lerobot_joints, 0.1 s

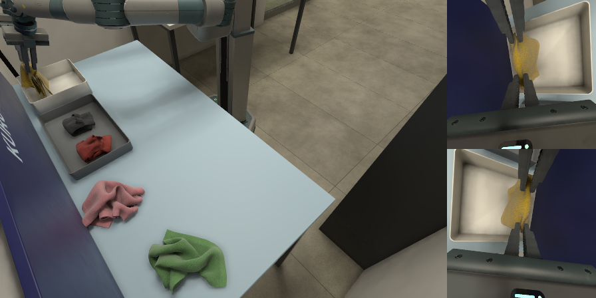R joints 93 8 -79 41 89 -76 -74, 873 -33 171, 28 30 -91, 90 24 36, 9. L joints 105 14 -107 62 96 -65 -28, 847 64 172, 39 -11 -91, -90 -24 -36, 11. Torso joints 614. Base. Camera 531 1199 765, -27 -56 -79, -90 44 0
{"right_j1.pos": 93.1, "right_j2.pos": 7.8, "right_j3.pos": -79.4, "right_j4.pos": 41.5, "right_j5.pos": 89.0, "right_j6.pos": -75.8, "right_j7.pos": -74.0, "right_grip.pos": 7, "left_j1.pos": 104.9, "left_j2.pos": 13.7, "left_j3.pos": -106.8, "left_j4.pos": 62.3, "left_j5.pos": 95.5, "left_j6.pos": -64.8, "left_j7.pos": -28.2, "left_grip.pos": 8, "t1.pos": 614.3, "forward.pos": 0.0, "left.pos": 0.0, "turn_left.pos": 0.0}

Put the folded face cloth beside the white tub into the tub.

{"right_j1.pos": 91.6, "right_j2.pos": 9.8, "right_j3.pos": -79.7, "right_j4.pos": 46.1, "right_j5.pos": 86.9, "right_j6.pos": -71.8, "right_j7.pos": -71.9, "right_grip.pos": 4, "left_j1.pos": 104.4, "left_j2.pos": 14.6, "left_j3.pos": -108.0, "left_j4.pos": 65.2, "left_j5.pos": 91.9, "left_j6.pos": -61.5, "left_j7.pos": -25.2, "left_grip.pos": 4, "t1.pos": 614.3, "forward.pos": 0.0, "left.pos": -0.1, "turn_left.pos": 0.0}
